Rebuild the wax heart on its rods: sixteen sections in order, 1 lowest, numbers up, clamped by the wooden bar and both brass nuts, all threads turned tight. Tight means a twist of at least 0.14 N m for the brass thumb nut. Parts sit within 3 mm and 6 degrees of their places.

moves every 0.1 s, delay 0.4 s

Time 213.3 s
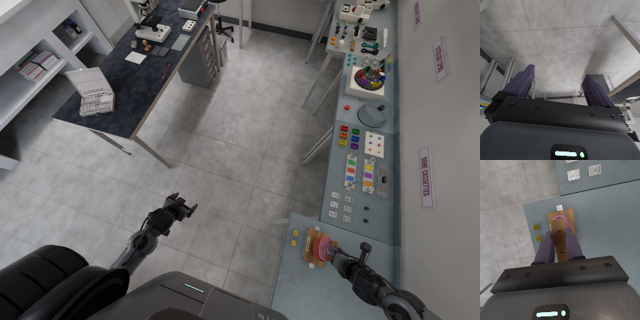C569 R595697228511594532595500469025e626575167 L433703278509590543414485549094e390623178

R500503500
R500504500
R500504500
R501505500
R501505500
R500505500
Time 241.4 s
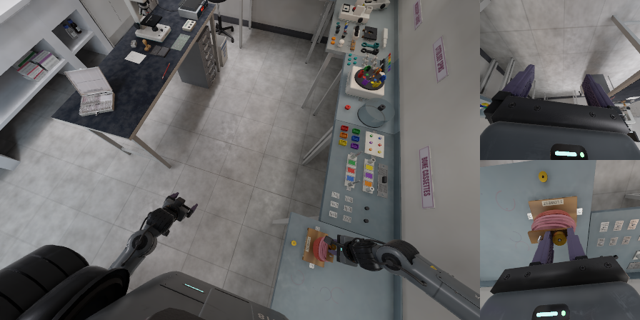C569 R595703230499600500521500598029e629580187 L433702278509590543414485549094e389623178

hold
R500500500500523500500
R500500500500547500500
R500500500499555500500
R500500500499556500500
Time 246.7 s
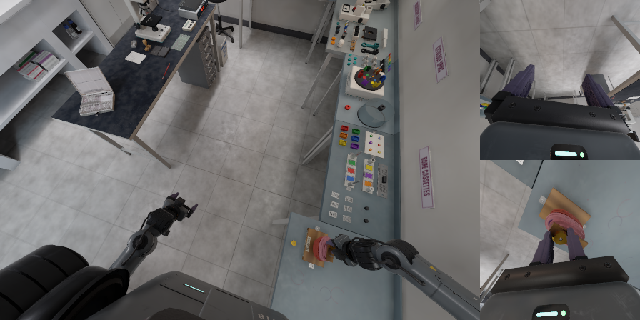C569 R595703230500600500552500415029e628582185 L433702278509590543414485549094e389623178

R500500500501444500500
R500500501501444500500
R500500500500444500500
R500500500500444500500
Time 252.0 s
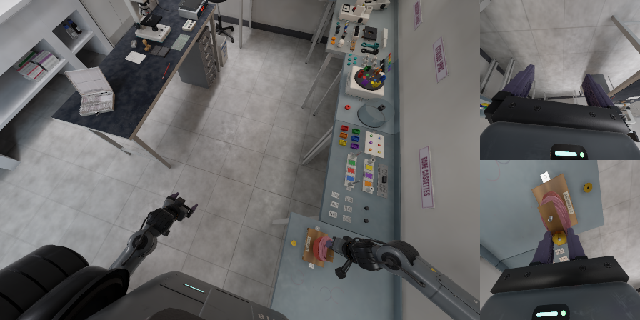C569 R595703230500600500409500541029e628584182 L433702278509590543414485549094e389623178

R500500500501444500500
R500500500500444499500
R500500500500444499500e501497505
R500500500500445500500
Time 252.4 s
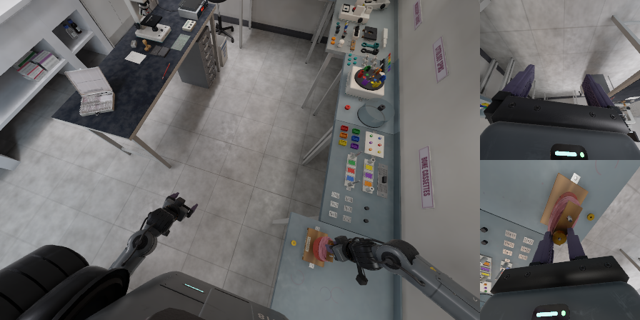C569 R595703230499600500409499459029e628583184 L433702278509590543414485549094e389623178

R500500500500445500500
R500500499500445500500
R500500500501444500500
R500500501501444500500
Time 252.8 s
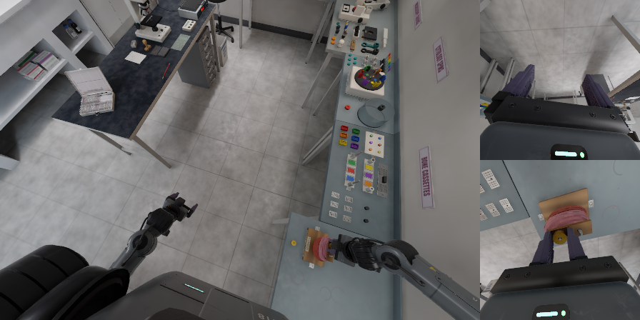C569 R595703230500600500471500404029e628583184 L433702278509590543414485549094e389623178

R500500500500444500500
R500499500500445500500e501497503
R500500500500445500500
R500500501501444500500
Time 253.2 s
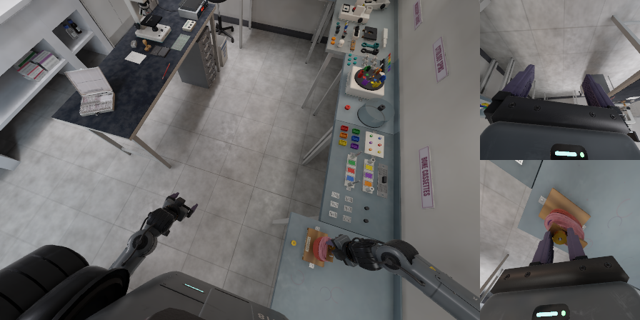C569 R595703230500600500552500415029e628582185 L433702278509590543414485549094e389623178

R499500500501444500500
R500500499500445500500e501497503
R500500499500444500500
R500500501500444500500
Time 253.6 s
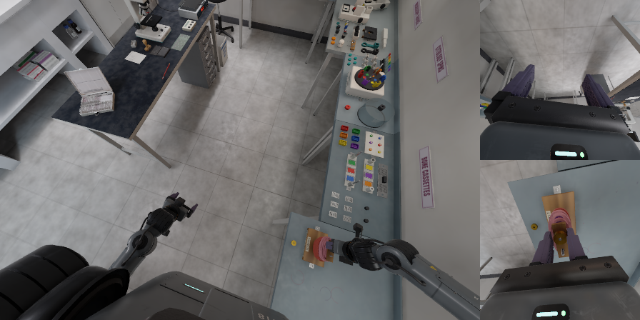C569 R595703230500600500598500482029e628582186 L433702278509590543414485549094e389623178

R500500500500444500500
R500500500501448500471
R500500500501468500500
R500500500
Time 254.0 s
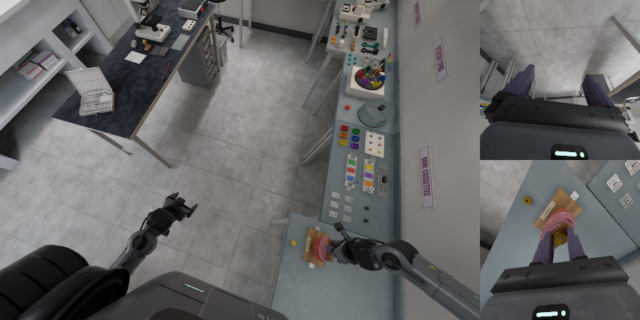C569 R595703230499600500579500562029e629581187 L433702278509590543414485549094e389623178

hold
hold
hold
R500500500500501500500
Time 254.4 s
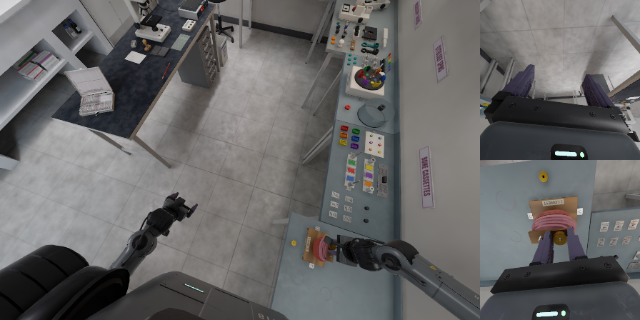C569 R595703230499600500520500598029e629580187 L433702278509590543414485549094e389623178

R500500500500510500500
R500500500500517500500e500498503
R500500500500512500500
hold
R500500500500501500500
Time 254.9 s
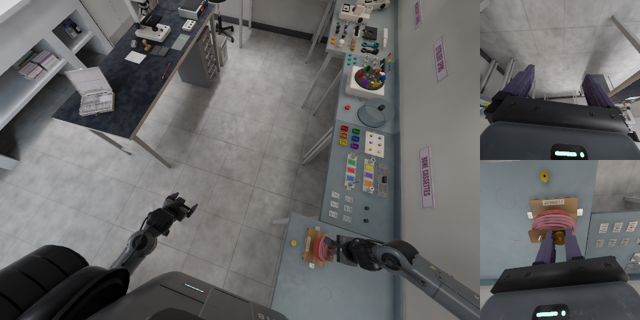C569 R595703230499600500522500598022e629580187 L433702278509590543414485549094e389623178

hold
hold
R500500500499523500500
R500500500499545500500
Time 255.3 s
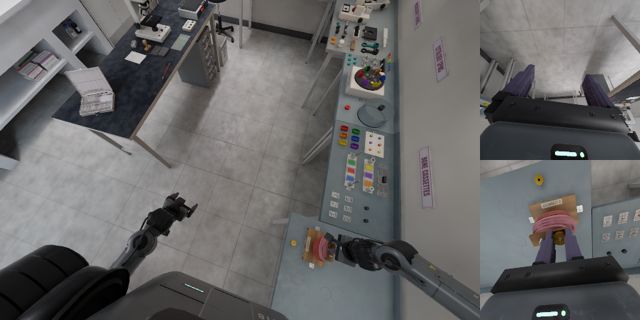C569 R595703230499600501536500593022e629580187 L433702278509590543414485549094e389623178

R500500500499553500500
R500500500500554500500
R500500500500554500500
R500500499499553501500
R500500499499553501500
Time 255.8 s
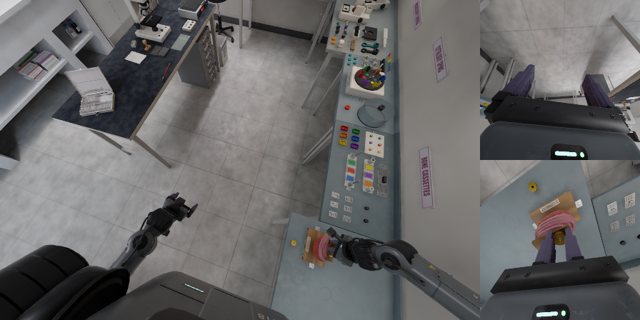C569 R595703230500600500565500576022e629581187 L433702278509590543414485549094e389623178

R499500499500554501500e500499500
R499500499500554500500
R499500499500554501500
R499500500500554501500
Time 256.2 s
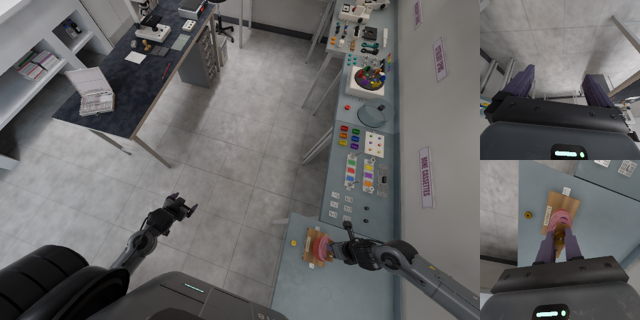C569 R595703230500600500600500505022e628582186 L433702278509590543414485549094e389623178

R498500500500554501500
R498500500500554501500
R498500500500554501500
R498500500500554501500
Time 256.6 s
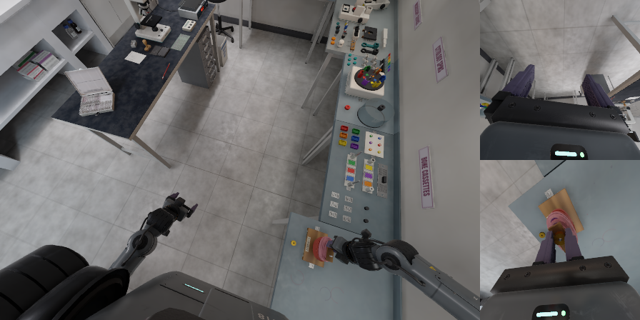C569 R596703230500600500572500430022e628582185 L433702278509590543414485549094e389623178

R498500500500553501500e500499501
R498500501500554501500
R498500501500554501500
R498500501500554501500
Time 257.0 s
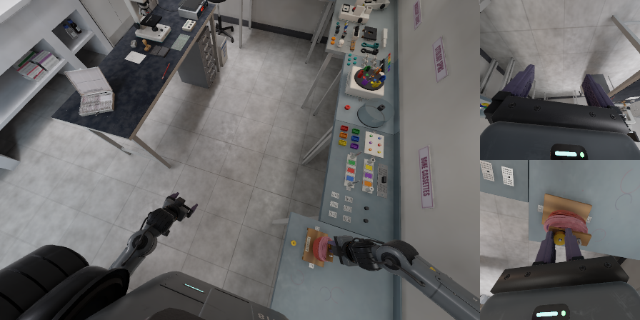C569 R596703230501600500498500400022e628583184 L433702278509590543414485549094e389623178

R498500501500554501500
R499500502500554501500
R499500502501554501500
R499500502501553501500e500499500
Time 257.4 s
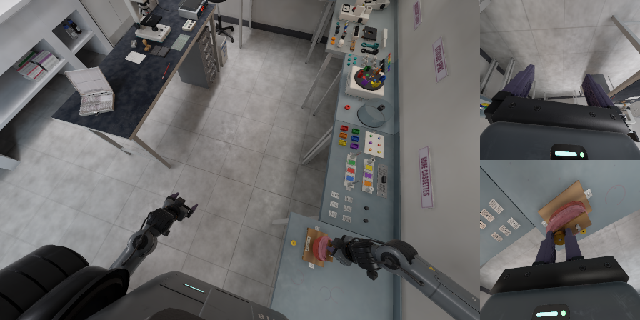C569 R596703229501600500426500433022e628583184 L433703278509590543414485549094e389623178

R499500502500554501500
R499500502500554501500
R500500502501550500500
R500500501501531500500
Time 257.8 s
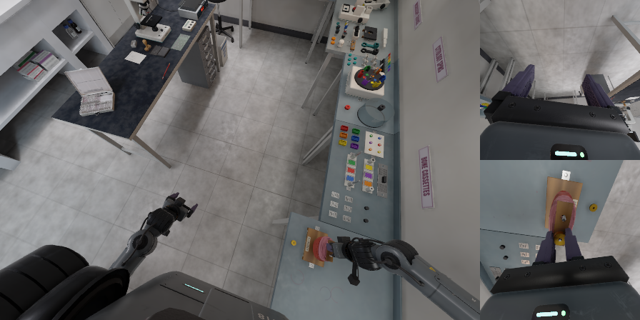C569 R595703229500600500400500509022e628584183 L433703278509590543414485549094e389623178

R500500501501511500500
hold
hold
R500500501501500500510
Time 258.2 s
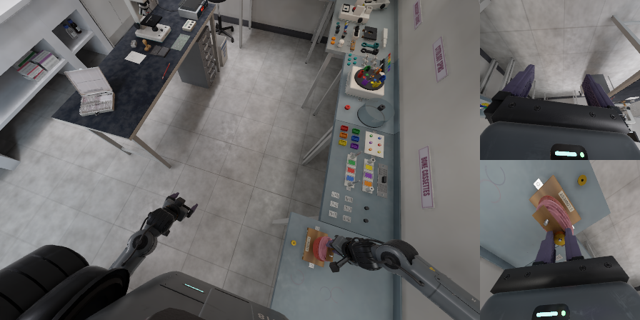C569 R595703229500600500436500577022e628584183 L433703278509590543414485549094e389623178

R500500501501500500507
hold
hold
R500500500500496500500
R500500500500476500500
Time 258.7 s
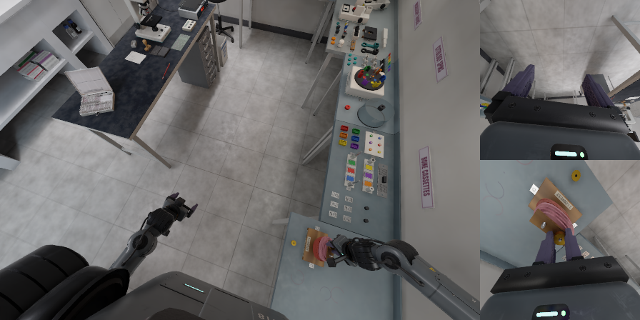C569 R595703229500600500444500583022e627585183 L433703278509590543414485549094e389623178

R500500500500456500500
R500500500500447500500
R500500500500444500500e501498502
R500500500500444500500
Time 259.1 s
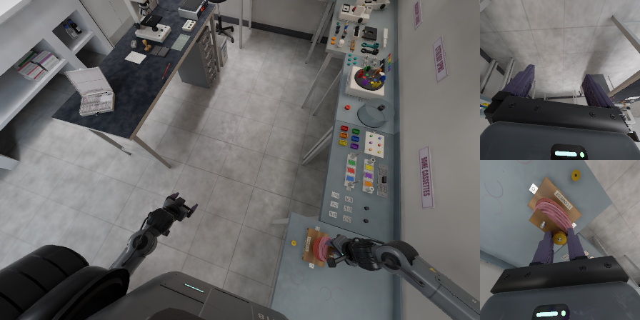C569 R595703230500600500442500582029e628585183 L433703278509590543414485549094e389623178

R500499500500444500500
R500500499500444500500
R500500500501444500500e501496503
R500500500501445500500
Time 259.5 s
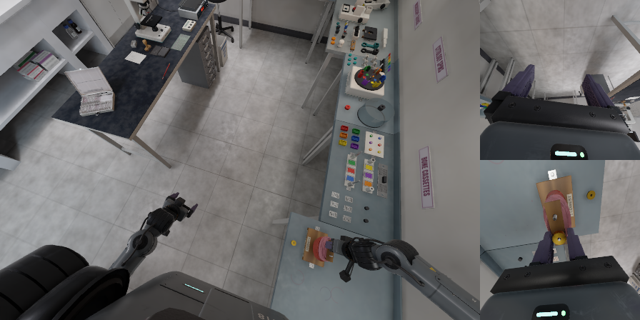C569 R595703230500600500402500521029e628584183 L433702278509590543414485549094e389623178

R500499501500445500500
R500500500500445500500
R500500500500444500500
R500500499500444500500
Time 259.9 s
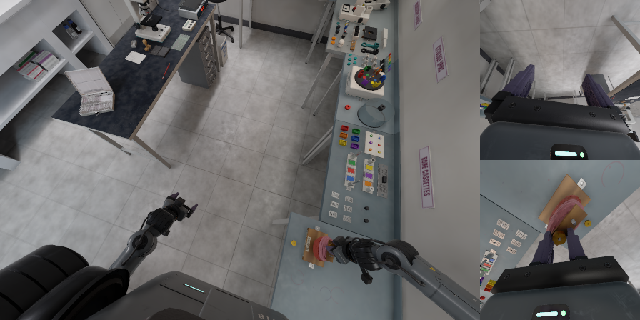C569 R595703230500600500420500440029e628583184 L433702278509590543414485549094e389623178

R500500500501444500500
R500500500501445500500e501496503
R500500499500445499500
R500500501501444500500
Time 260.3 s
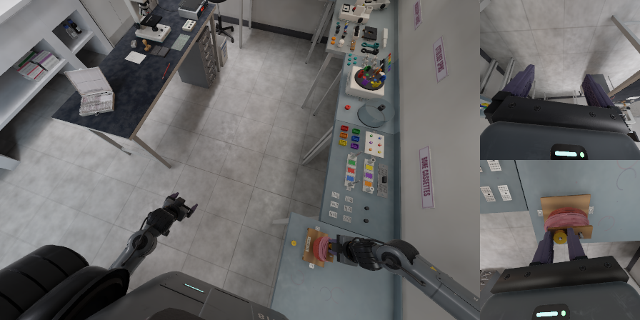C569 R595703230499600500491500400029e628583184 L433702278509590543414485549094e389623178

R500500500500444500500
R501500500500445500500
R500500501501445500500
R499500500501444500500
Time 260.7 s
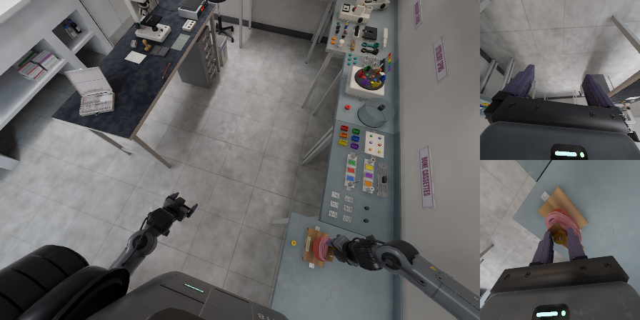C569 R595703230500600500569500427029e628582186 L433702278509590543414485549094e389623178

R500500499500444500500e501496504
R500500500500444500500
R500499501500445500500
R500500499500445500500
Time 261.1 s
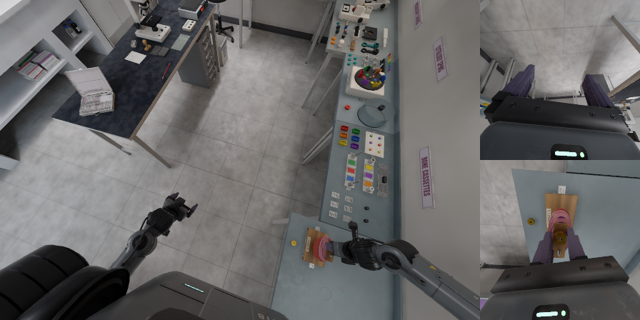C569 R595703230500600500600500503029e628581186 L433702278509590543414485549094e389623178

R500500500501448500471
R500500500501467500500
hold
hold
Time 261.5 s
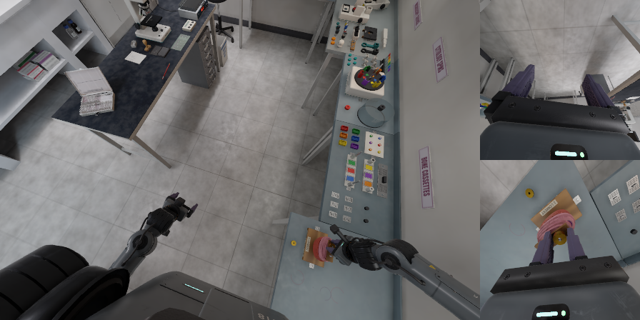C569 R595703230499600500564500577029e628581187 L433702278509590543414485549094e389623178

hold
hold
R500500500500502500500
R500500500500510500500
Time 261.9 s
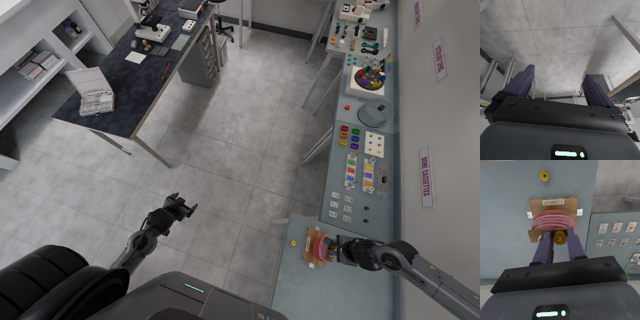C569 R595703230499600501519500598025e629580187 L433702278509590543414485549094e389623178

R500500500500516500500
R500500500500512500500
hold
hold
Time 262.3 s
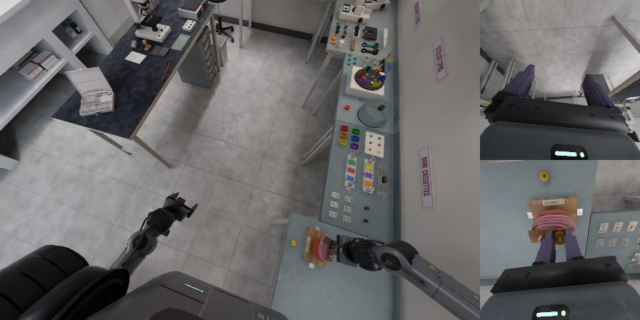C569 R595703230499600500522500598022e629580187 L433702278509590543414485549094e389623178

R500500500499523500500
R500500500499546500500e500500503
R500500500499553500500
R500500500499553500500
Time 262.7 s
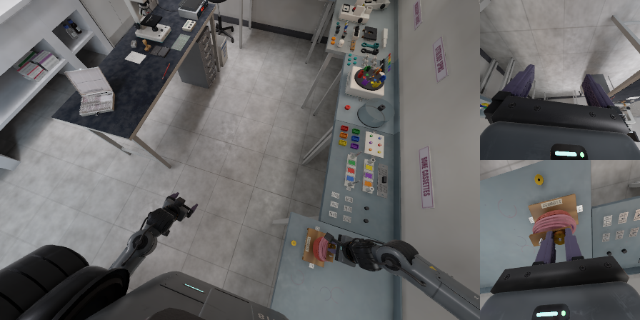C569 R595703230499600501536500593022e629581187 L433702278509590543414485549094e389623178

R500500500500554500500
R500500499500554501500
R499500499500554501500
R499500499499554501500
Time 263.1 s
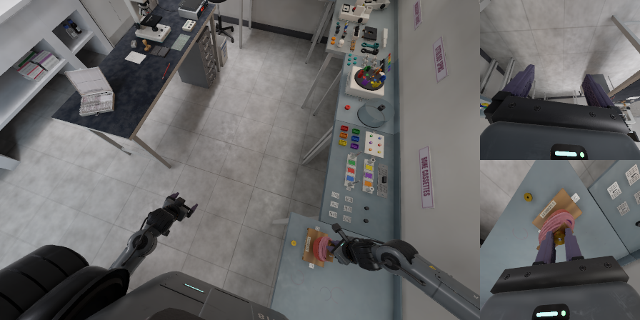C569 R595703230500600500585500553022e628581187 L433702278509590543414485549094e389623178

R499500499499554501500e500500501
R499500500500554501500
R499500500500553501500
R498500500500554501500
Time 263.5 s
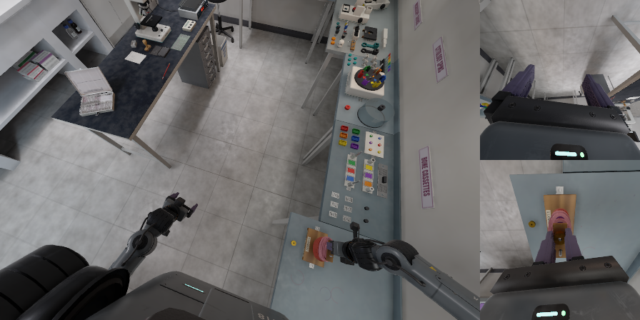C569 R595703230500600501597500475022e628582185 L433702278509590543414485549094e389623178

R498500500500554501500
R498500500500554501500
R498500500500554501500
R498500500500554501500e500499501
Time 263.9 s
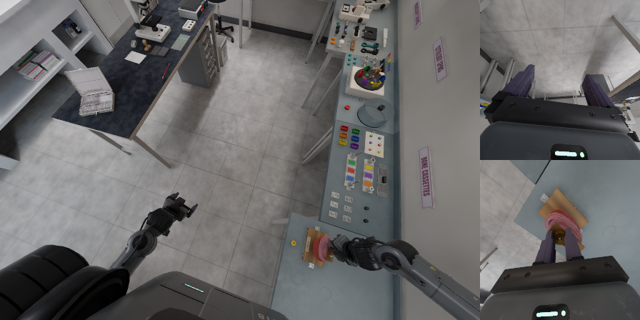C569 R596703230500600500548500412022e628582185 L433702278509590543414485549094e389623178

R498500501500554501500
R498500501500554501500
R498500501500554501500
R498500501500554501500
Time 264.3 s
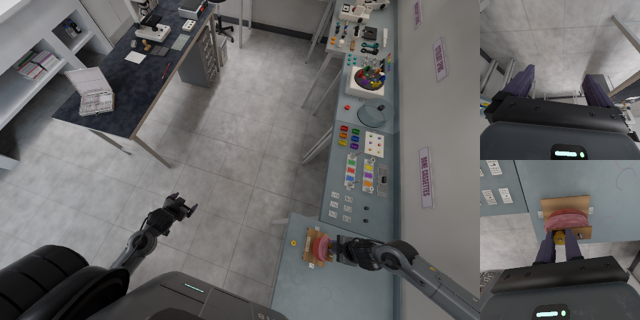C569 R596703230501600500468500405022e628583184 L433702278509590543414485549094e389623178

R499500501500554501500
R499500502501555501500
R499500502501555501500e500499500
R499500502500554501500
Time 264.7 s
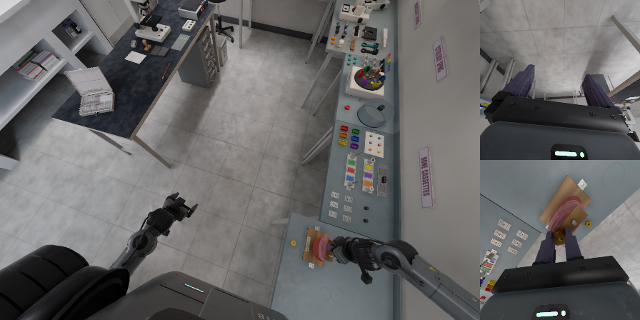C569 R595703229500600500409500458022e628584184 L433703278509590543414485549094e389623178

R499500502500554501500
R500500501501551500500
R500500501501532500500
R500500501500512500500
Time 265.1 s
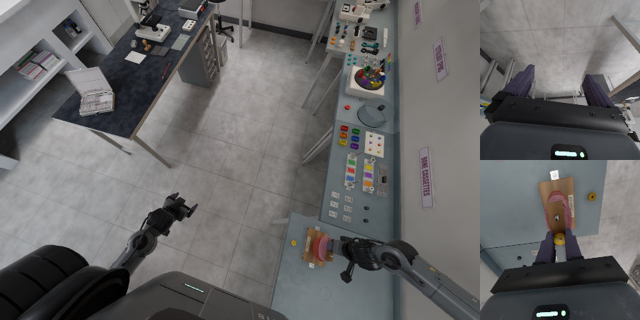C569 R595703229500600500407500538022e628584183 L433702278509590543414485549094e389623178

hold
hold
R500500501501500500510
R500500501501500500507
